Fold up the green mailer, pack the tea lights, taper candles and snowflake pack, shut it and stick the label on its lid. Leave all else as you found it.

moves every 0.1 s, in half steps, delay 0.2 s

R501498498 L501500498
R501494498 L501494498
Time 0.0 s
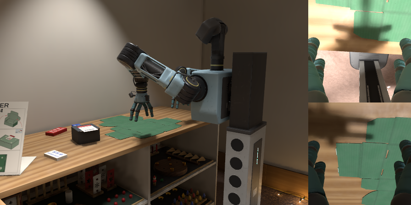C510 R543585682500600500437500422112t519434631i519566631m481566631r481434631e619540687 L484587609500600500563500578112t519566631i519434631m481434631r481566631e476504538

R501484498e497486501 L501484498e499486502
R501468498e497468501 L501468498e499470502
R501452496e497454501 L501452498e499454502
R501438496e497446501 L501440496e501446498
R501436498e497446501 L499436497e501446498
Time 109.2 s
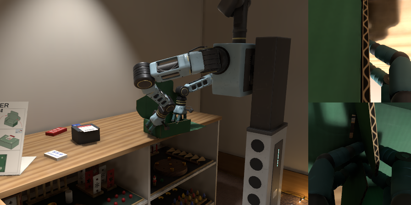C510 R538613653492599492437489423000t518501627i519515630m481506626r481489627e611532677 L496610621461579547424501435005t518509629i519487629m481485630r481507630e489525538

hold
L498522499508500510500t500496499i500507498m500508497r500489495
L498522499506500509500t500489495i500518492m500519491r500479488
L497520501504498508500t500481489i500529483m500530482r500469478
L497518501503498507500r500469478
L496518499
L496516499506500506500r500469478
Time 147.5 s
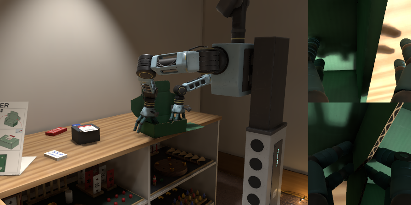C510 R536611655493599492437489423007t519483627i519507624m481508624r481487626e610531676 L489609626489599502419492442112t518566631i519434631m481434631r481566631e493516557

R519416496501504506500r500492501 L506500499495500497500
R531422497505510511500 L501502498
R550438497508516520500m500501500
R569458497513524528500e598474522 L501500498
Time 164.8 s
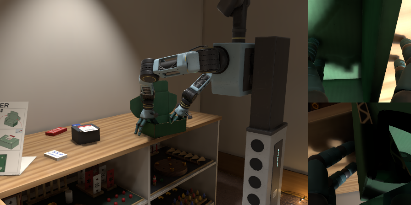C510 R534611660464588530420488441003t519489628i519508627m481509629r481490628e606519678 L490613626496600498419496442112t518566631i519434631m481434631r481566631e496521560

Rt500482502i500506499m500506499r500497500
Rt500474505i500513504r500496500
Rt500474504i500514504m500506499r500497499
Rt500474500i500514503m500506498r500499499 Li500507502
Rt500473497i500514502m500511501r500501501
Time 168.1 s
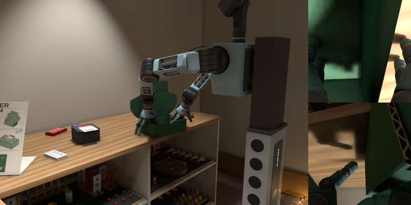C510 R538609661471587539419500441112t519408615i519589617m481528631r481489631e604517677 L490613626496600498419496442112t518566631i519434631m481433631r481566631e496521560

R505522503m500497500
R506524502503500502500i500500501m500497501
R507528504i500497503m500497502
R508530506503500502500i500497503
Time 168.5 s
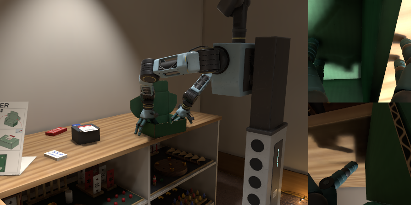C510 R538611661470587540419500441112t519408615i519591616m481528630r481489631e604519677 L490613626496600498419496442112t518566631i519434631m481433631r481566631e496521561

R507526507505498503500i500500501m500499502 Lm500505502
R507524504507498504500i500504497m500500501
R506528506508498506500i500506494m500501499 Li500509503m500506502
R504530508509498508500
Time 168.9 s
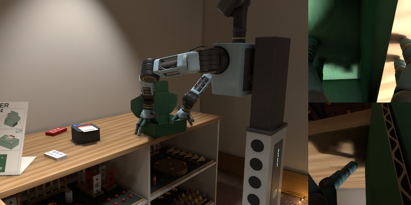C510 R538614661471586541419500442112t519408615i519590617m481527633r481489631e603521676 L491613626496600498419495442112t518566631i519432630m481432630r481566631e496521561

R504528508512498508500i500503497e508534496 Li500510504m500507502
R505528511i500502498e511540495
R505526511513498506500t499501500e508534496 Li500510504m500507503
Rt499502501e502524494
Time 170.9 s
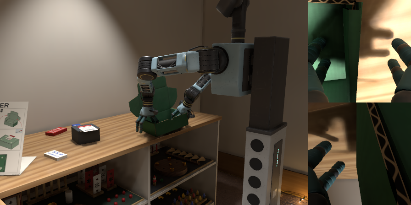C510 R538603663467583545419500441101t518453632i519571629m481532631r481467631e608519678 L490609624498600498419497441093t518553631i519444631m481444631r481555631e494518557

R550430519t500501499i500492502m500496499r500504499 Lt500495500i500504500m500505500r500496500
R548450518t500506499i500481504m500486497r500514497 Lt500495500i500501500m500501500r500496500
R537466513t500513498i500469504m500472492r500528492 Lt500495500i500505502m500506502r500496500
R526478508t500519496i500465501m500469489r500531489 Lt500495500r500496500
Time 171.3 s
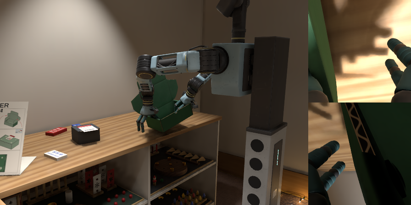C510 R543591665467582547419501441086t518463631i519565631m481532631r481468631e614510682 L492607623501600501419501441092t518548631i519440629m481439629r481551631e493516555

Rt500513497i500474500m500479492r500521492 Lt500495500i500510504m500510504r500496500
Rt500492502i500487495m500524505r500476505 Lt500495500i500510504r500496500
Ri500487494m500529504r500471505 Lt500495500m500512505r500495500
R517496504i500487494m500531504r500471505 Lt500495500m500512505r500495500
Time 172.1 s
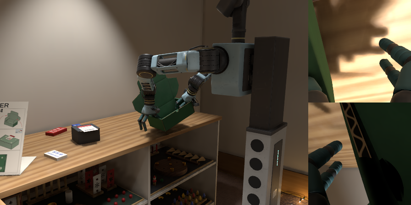C510 R546587666472581552416506446048t518467631i519531629m481539632r481463632e614508682 L493606624498600499419498442087t518535631i519431627m481431627r481541631e493515556

Ri500497500 Lt500495500r500495500
Ri500497501 Lt500495500m500510505r500495500
Ri500498502 Lt500495500m500510504r500495500
Lt500495500r500495500
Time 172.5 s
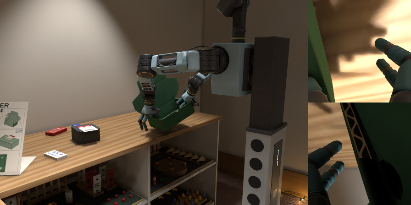C510 R546587666472581552416506446047t518467631i519530628m481534632r481466632e614508682 L493606624498600499419498442081t518529631i519431627m481431627r481535631e493515556

Ri500499502 Lt500495500i500510504m500509504r500495500
Lt500495500r500495500
Ri500500501 Lt500495500r500495500
Ri500500501 Lt500495500r500495500
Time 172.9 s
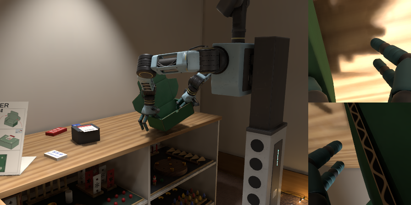C510 R546587666472581552416506446047t518467631i519530631m481534632r481466632e614508682 L493607624498600500419498442074t518522631i519432627m481432628r481530631e493515556

Ri500501501 Lt500495500m500508503r500494500
Lt500495500r500494500
Lt500495500r500494500
Lt500495500r500494500
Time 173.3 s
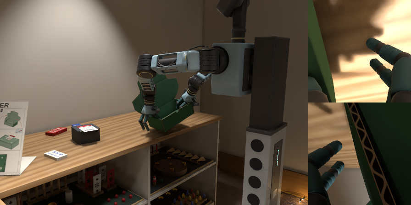C510 R546587666472581551416506446049t518467631i519532632m481534632r481466632e614508682 L493607624498600500419498442068t518516631i519432627m481432628r481524631e493515556

Ri500500499 Lt500495500r500494500
Lt500495500r500494500
Lt500495500r500494500
Lt500495500r500494500
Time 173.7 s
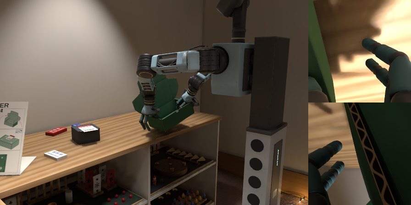C510 R546587666472581551416506446050t518467631i519533631m481534632r481466632e614508682 L493607624498600500419498442062t518510631i519432627m481432628r481517631e493515556

Ri500499500 Lr500494500
Lr500494500
Lr500494500
Lt500498499i500513505m500511504r500497499
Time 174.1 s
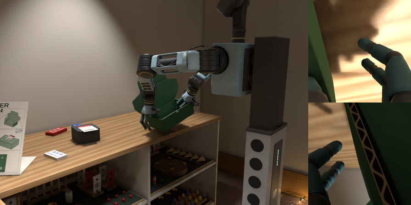C510 R546587666472581551416506446050t518467631i519533631m481534632r481466632e614508682 L493607624498600500419498441056t518505631i519432627m481432628r481510631e493515556

Lt500494497i500520506m500518506r500493496
Ri500498500
hold
Lt500499500
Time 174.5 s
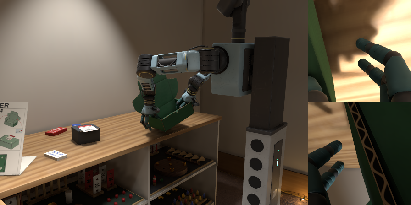C510 R546587666472581551416506446050t518467631i519533631m481534632r481466632e614508682 L493607624498600500419498442051t518501629i519433628m481433628r481504629e493515556

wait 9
Ri500498501
hold
hold
B501500501
Ri500499500
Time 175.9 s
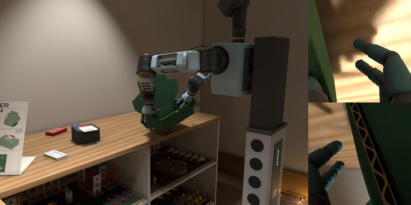C510 R546587666472581552416506446049t518467631i519533632m481534632r481466632e614508682 L493606624499600500419499442048t518499629i519435628m481435629r481501628e493515556

B503500502
B504500502
B504499503
B505499504
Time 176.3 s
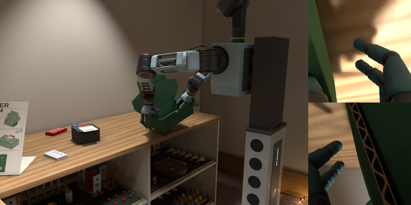C510 R545587667472581552416506446050t518467631i519533632m481534632r481466632e613508682 L492606624499600500419499441048t518499629i519435628m481435629r481501628e493516556

Ri500499499 L483510486 B506499505
B506500505
B507500505
B508499506
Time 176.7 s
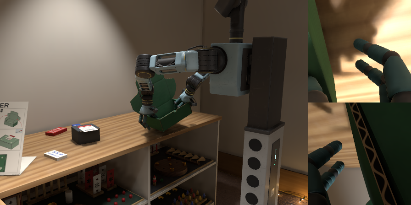C510 R543587668472581551417506445050t518467631i519533631m481534632r481466632e610508684 L490606624499600500420499440048t518499629i519435628m481435629r481501628e491516556

B508499506
B509499507
B510499507
B510499507
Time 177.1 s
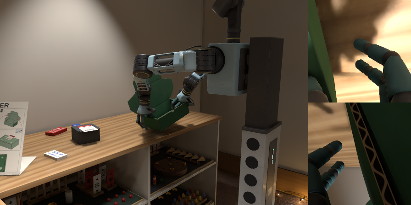C510 R538587669471581551418506443049t518467631i519533631m481534632r481466632e606508686 L486607625499600500421499439048t518499629i519435628m481435629r481501628e489516556

B510499507
Ri500499501 B510499508
B510499508
B511499508
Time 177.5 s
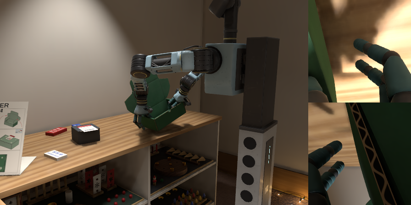C510 R533587671470581550419506441049t518467631i519533631m481534632r481466632e600508689 L482607625499600500422499437048t518499629i519435628m481435629r481501628e486516557

B511499508
B511499508
B511499508
Ri500498500 B511499508
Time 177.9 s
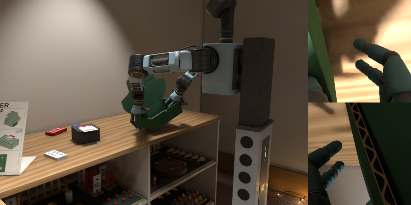C510 R527587672468581549421506440050t518467631i519533631m481534632r481466632e594508692 L477607626499600500424499435048t518499629i519435628m481435629r481501628e483516557

B510499508
B510499508
B510499508
B509499507
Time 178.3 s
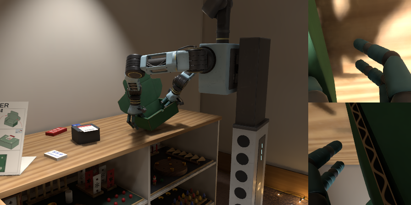C510 R521587674467581549422506438050t518467631i519533631m481534632r481466632e588508695 L473607626499600500425499433048t518499629i519435628m481435629r481501628e480516558

B509499507
B509499506
B508499506
Ri500498499 B507499506
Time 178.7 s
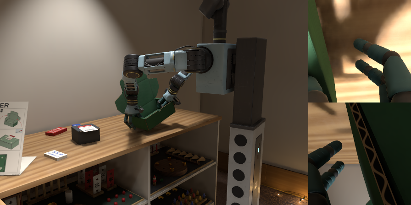C510 R517587674466581548423506436050t518467631i519533631m481534632r481466632e582508698 L469607626499600500427499432048t518499629i519435628m481435629r481501628e478516558

B507500505
B506500504
B505500504
B504499504
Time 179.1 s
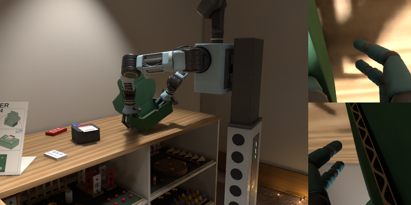C510 R512587675465581547424506435049t518467631i519533631m481534632r481466632e577508700 L466607626499600500428499431048t518499629i519435628m481435629r481501628e475516558

B504499503
Ri500499501
Ri500500501 B502500501
hold
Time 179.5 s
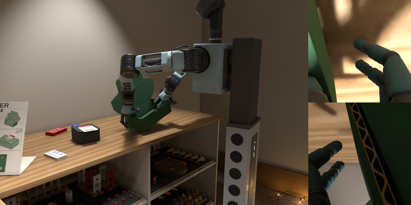C510 R510587676465581547425506434049t518467631i519532630m481534632r481466632e574508701 L463607626499600500429499430048t518499629i519435628m481435629r481501628e474515558

B503500502
B510499508
B520498515
B524498518
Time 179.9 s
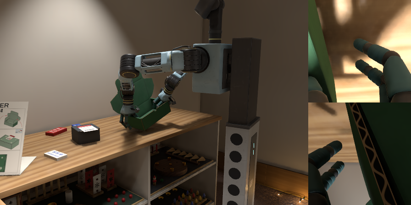C510 R508587676464581547426506434050t518467631i519533631m481534632r481466632e573508702 L462606626499600500429499430048t518499629i519435628m481435629r481501628e473516558

B518498514
Ri500498500
hold
hold
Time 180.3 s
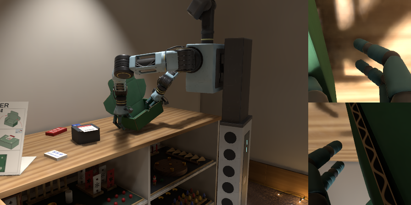C510 R496588678463581545429506430050t518467631i519534631m481534632r481466632e561508706 L452608626500600500432499426048t518499629i519435628m481435629r481501628e468516559

hold
hold
hold
hold
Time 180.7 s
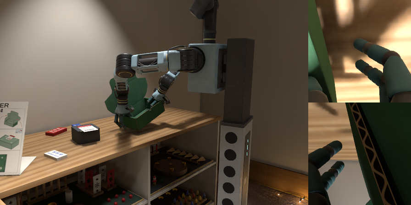C510 R499587677462581545428506430050t518467631i519533631m481534632r481466632e561508706 L455606625499600500432499427048t518499629i519435628m481435629r481501628e468515558

hold
hold
hold
hold
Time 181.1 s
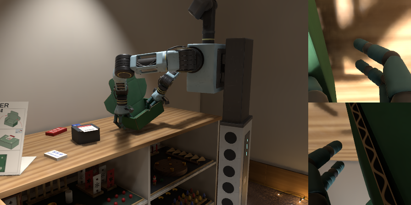C510 R498587677463581545428506430050t518467631i519533631m481534632r481466632e561508706 L454607625499600500432499427048t518499629i519435628m481435629r481501628e468515558

R500500500500500500500 L501500498500500500500
hold
hold
Lm500510502
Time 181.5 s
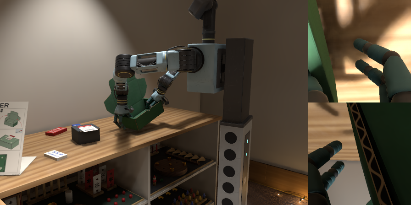C510 R498587678465580549427509433049t518467631i519533631m481534632r481466632e560508705 L454606625498600500432498427045t518499629i519438630m481438630r481501628e468515559

hold
L498502496
hold
hold
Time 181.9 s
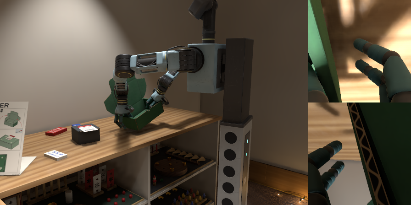C510 R498587678464580548427508432049t518467631i519533631m481534632r481466632e559509705 L455606626500600501432500427042t518499629i519441631m481442632r481501628e468515558

hold
hold
Ri500499499
hold
hold
Ri500501500
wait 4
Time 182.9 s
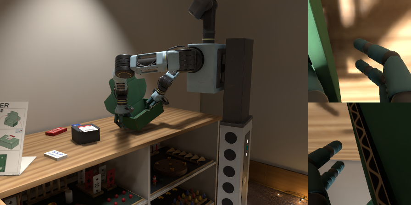C510 R498587678464580547428508432049t518467631i519533630m481534632r481466632e560509705 L455606626500600501432501427042t518499629i519441631m481442632r481501628e468516558

Ri500500501
hold
hold
hold
hold
Ri500499500
hold
hold
hold
hold
Ri500498500
hold
hold
hold
hold
Ri500499499
hold
hold
hold
hold
Ri500501501
hold
hold
hold
hold
hold
hold
hold
Ri500499500
hold
hold
hold
Ri500498499
hold
hold
hold
hold
hold
Ri500500501
hold
Ri500500501
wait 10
Ri500500499
hold
hold
hold
hold
hold
hold
Ri500500501
hold
Ri500499501
hold
hold
Ri500499500
hold
hold
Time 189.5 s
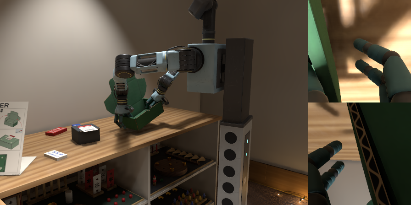C510 R498587678464580547428508432049t518467631i519533631m481534632r481466632e560509705 L455606626500600501432501427042t518499629i519441631m481442631r481501628e468516558

hold
hold
hold
hold
Ri500499499
hold
hold
hold
hold
hold
hold
Ri500500501
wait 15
Ri500499499
hold
hold
hold
hold
hold
R502502497 L498504496
R502508497i500500501 L498506496
R501514496
R498518496 L499506497
R496520495 L499506497
R496522495 L501506498t500498499i500510501m500508501r500498499
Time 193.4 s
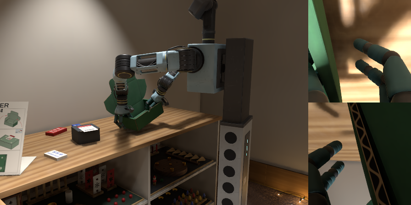C510 R497589677463580547428507431050t518467631i519533631m481534632r481466632e559510705 L455607626500600501432500427039t518499629i519443631m481443632r481501628e468516558

R497522493 L502506501i500510501m500508501r500497499
R497524493 L502506501t500497499i500510501m500508501r500496499
R496524495 Lt500496498i500509500m500508500r500495498
R496522495 L503504499t500496499i500509500m500509500r500494498
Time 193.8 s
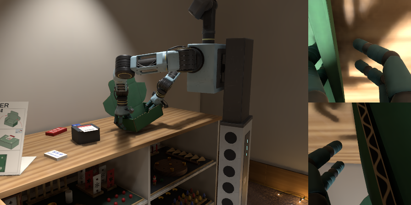C510 R496593677463581546428507431050t518467631i519533631m481534632r481466632e558512704 L455608626499600500432500427030t518498628i519451632m481450633r481499627e468516559

R494522494 L503504499t500495498i500509499m500509499r500493497
R494522494 L503506499t500500499i500509499m500509499r500493497
R496520495 Lt500500499i500510499m500510499
R498518496 L503502499t500497498i500511498m500511498r500492497
